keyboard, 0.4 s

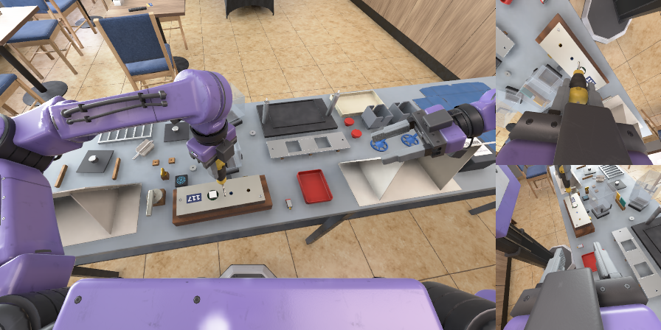R 315 360 280, -82 58 0, 0 0 100, 56. L -72 411 257, 0 100 -1, -64 -1 -77, 32. Base. Head 0 57. Camera 682, 0 84 54, 100 0 0

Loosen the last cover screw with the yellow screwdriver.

L> d32 w2 e45 x9
